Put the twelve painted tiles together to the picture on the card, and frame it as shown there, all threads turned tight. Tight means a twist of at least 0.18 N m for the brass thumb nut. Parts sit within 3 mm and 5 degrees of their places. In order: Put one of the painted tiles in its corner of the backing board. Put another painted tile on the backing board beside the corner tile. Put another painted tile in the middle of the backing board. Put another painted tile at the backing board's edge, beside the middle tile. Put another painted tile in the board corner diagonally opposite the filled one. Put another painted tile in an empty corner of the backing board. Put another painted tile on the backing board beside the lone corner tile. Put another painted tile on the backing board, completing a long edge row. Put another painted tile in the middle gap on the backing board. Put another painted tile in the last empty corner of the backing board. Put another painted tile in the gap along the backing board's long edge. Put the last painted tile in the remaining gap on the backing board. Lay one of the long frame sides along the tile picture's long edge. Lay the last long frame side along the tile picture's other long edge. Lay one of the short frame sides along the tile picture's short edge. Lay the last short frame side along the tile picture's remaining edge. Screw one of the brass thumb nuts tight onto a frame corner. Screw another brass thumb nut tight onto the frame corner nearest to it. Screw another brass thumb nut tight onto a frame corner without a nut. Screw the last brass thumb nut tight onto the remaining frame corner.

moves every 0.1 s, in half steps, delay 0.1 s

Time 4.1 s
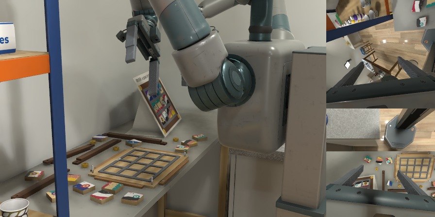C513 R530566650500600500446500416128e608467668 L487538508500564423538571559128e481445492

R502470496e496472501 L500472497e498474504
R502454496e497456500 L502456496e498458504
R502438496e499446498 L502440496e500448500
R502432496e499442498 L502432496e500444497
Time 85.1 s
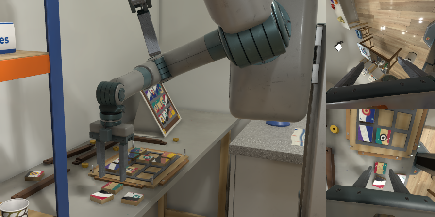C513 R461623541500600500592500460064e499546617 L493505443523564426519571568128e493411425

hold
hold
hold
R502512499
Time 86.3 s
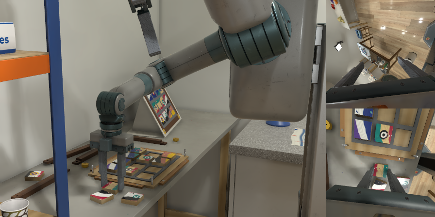C513 R461630541500600500592500460049e500550616 L493505443523564426519571568128e493411425

R502496499500500500490
R502478499500500500490
R503454501500506500500
R507430515500532500500
R513420532500564500500e511466532
R520434548502600499500e529482543
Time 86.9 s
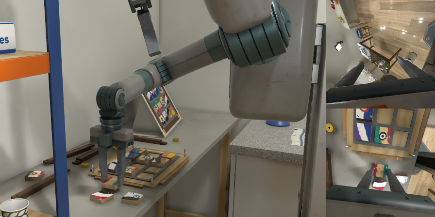C513 R462625542500600500590500456049e500548617 L493505443523564426519571567128e493411425

R527458561499624498500
R529480566499640498500
R530492570500646500500
R528496571502648499500
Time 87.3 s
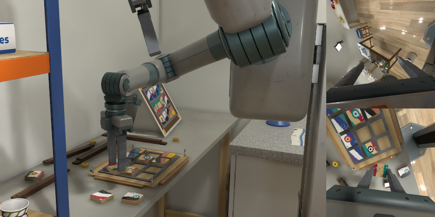C513 R465617550500600500549500413049e506546624 L493505443523564426519571568128e493411425

R528498571502648499500
R530500570502650499500e568520540
R530500570500650500500
R528500571500650500500
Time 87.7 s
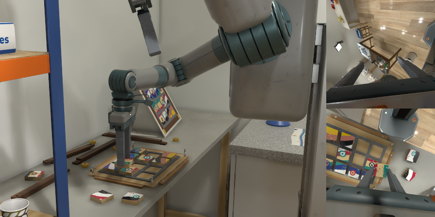C513 R469616561500600500470500405049e517551631 L493505443523564426519571568128e492411425

R528498571500650500500
R530498570502650499500
R530500570502648499500e569512530
R529508566502640499500e566510527
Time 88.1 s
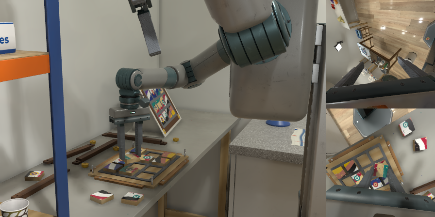C513 R473616573500600500409500458049e529554637 L493505443523564426519571567128e492411425

R526516559500628500500e562512521
R519528544500596500500e549514513
R512536530501562502500
R506534513503532501500
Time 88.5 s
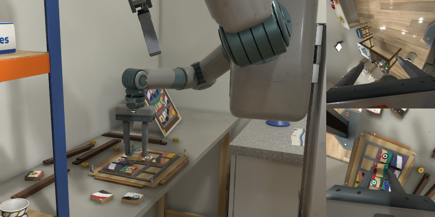C513 R477619583500600499404501527049e539556641 L493505443523564426519571567128e492411425

R504526505
R502514499
R501508497500502500500
hold
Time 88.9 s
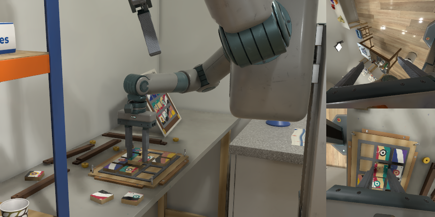C513 R478624585500600500408500540049e542558640 L493505443523564426519571567128e492411425

hold
hold
hold
R502502499
R504508499
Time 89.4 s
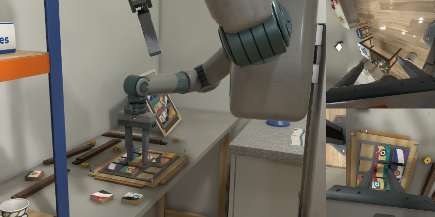C513 R478624585500600500409500541049e542558640 L493505443523564426519571567128e492411425

R504514499
R502516499
R502516499
R499512498
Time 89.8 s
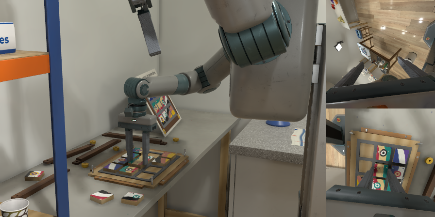C513 R478627585500600500409500540049e542559640 L493505443523564426519571567128e492411425

R501508497
hold
hold
hold
R501498497
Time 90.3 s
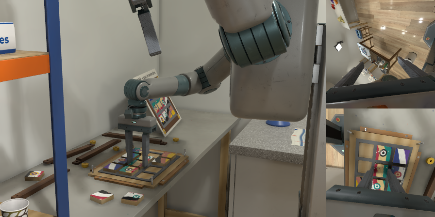C513 R478628585500600500409500541049e543559640 L493505443523564426519571567128e492411425

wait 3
R501498497500500500510
R501500497500500500503
hold
R501480497
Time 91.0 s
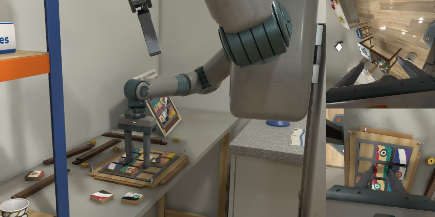C513 R478628585500600500409500541052e543559640 L493505443523564426519571567128e492411425

R501456497500498500500
R470442491500478500500
R430444481500452500500
R389460470500426500500
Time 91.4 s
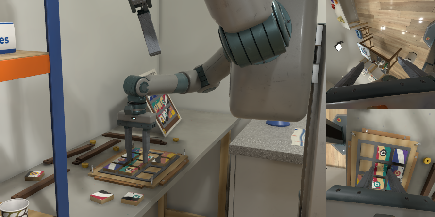C513 R477623585500600500408500538052e541558640 L493505443523564426519571567128e492411425

R363476463500410500512
R349486460500402500500
R345492459501398502500e368468428
R343494460501396502500
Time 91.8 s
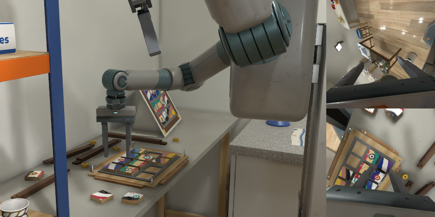C513 R461619581501600500400501502064e524555633 L493505443523564426519571567128e492411425

R344494462501396502500
R344496462501394502500
R343496460501394502500
R343496460499396504500
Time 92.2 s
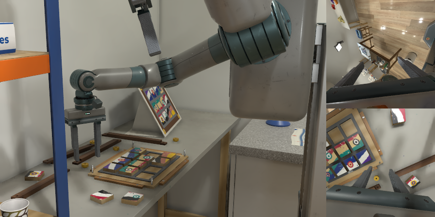C513 R433618574502600500419501442064e503549620 L493505443523564426519571567128e492411426

R346496461499398504500
R362500466499408504500
R379504471501418504500
R399512477501432504500
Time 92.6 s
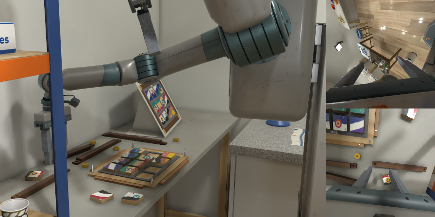C513 R408618568502600499462500407064e486543600 L493505443523564426519571567128e493411426

R427520482501450504500
R454526488501466504500
R477528495
R491522499
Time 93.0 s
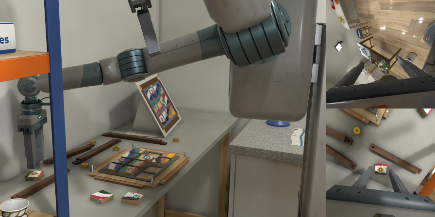C513 R394621564501600499493499400064e476538580 L493505443523564426519571568128e493411425

R500514500
hold
R504502501
hold
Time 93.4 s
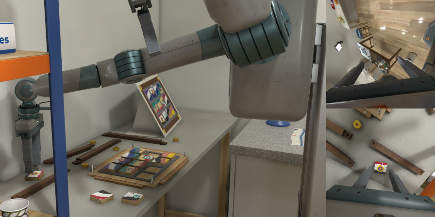C513 R392624564500600499497499400064e475539576 L493505443523564426519571568128e493411425

hold
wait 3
R506498500
R509496501
hold
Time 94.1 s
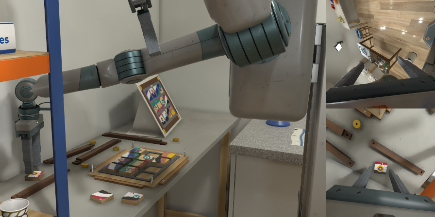C513 R392625564500600500496500400064e475539575 L493505443523564426519571568128e493411425

hold
hold
hold
R504500501
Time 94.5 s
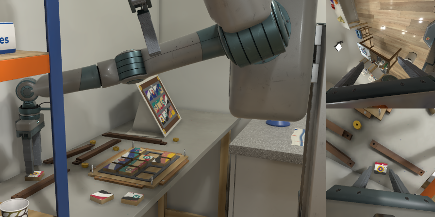C513 R393624564500600500496500400064e476539577 L493505443523564426519571568128e493411425

R506512500
R506524500
R506530500
R506526498
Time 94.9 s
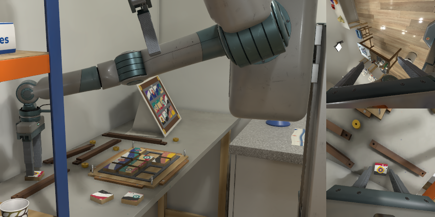C513 R393627564500600500496500400064e476540576 L493505443523564426519571568128e493411425

R506516498
R506508500503500501460
R504502501503500501460
R504498501500500500460
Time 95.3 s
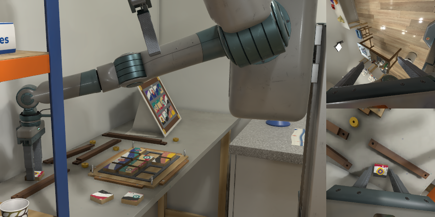C513 R393630564500600500496500400050e476541573 L493505443523564426519571568128e493411425

R504498501500500500490
R504494501500500500490
R504476501500500500490
R508456499500496500500
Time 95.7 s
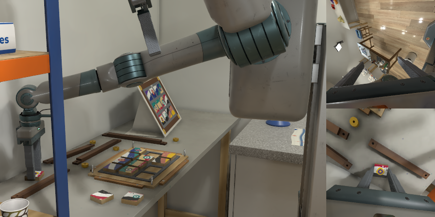C513 R393630564500600500496500400049e475541572 L493505443523564426519571568128e493411425

R523440501500484500500e513484571
R542434501500468500500
R562436502500454500500
R587452501497434499500
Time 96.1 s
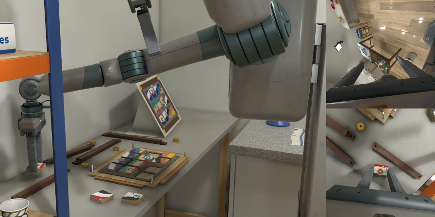C513 R396621564499600501507501400049e477539582 L493505443523564426519571568128e493411425

R608468500497414499500
R628484499499396496500e561506614
R645492498499382496500e567502613
R656496499499372496500
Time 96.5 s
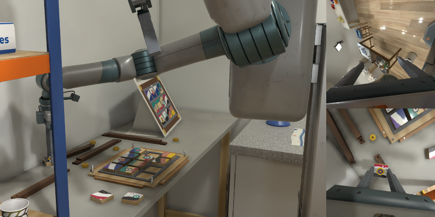C513 R412616564499600501551501414049e486540602 L493505443523564426519571568128e493411425

R662498499499368496500
R664498498499366496500
R666500497499364498500
R666500497501364497500e568484576
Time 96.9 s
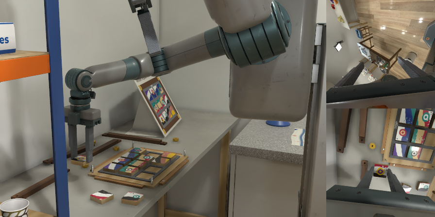C513 R433616564499600500591501460049e498539619 L493505443523564426519571568128e493411425

R666500497501362496500e566480571
R664498498501362496500e564478565
R664498498499364496500e561478558
R656504499499370498500
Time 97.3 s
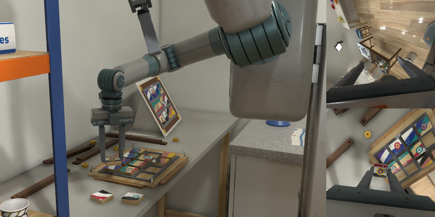C513 R462616564499600501591501541049e509537631 L493505443523564426519571567128e493411425

R643516499499380498500
R615526497499404498500
R577534497501436497500
R543534496499464498500
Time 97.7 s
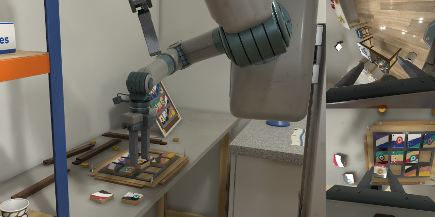C513 R481618564499600500555501584049e518535639 L493505443523564426519571567128e493411425

R520528497
R509520497
hold
R502504499
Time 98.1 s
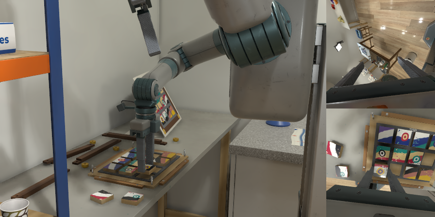C513 R486624564500600500541500591049e520537639 L493505443523564426519571567128e492411425

hold
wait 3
R501498497
R501498496
R498500494
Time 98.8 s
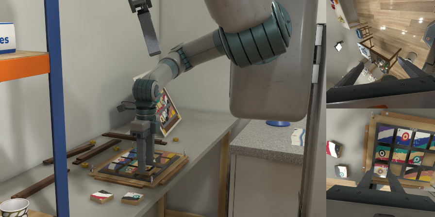C513 R486624564500600500541500591049e520538639 L493505443523564426519571567128e492411425

hold
hold
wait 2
R500504500
R500508500
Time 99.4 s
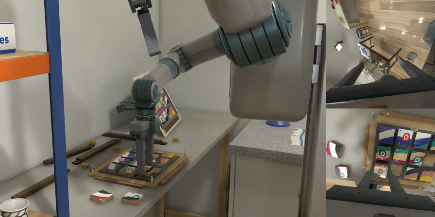C513 R486624564500600500541500591049e520538639 L493505443523564426519571567128e492411425

R500514500
R501516497
R501516497
R501514497
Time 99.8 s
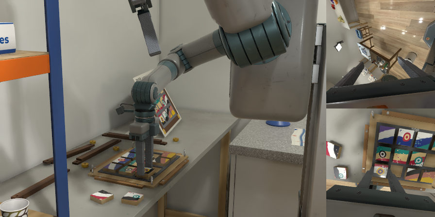C513 R486626564500600500541500591049e520539639 L493505443523564426519571567128e492411425

hold
hold
hold
hold
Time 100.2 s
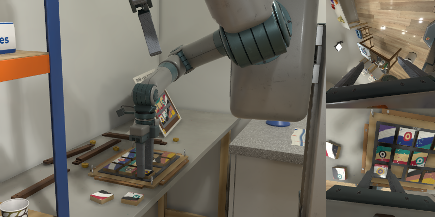C513 R486628564500600500541501591049e520540638 L494505443523564426519571567128e492411425

R501500497500500500500
hold
R502498499
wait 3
R501498497500500500510
R501498497500500500503
